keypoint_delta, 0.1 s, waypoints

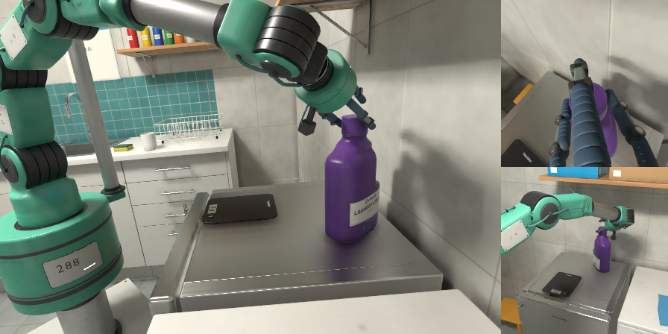R 239 94 628, 61 49 62, 79 -43 -43, 66. Camera 381, -3 30 95, 100 9 0

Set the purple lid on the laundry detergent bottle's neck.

R491511513536498478508507466
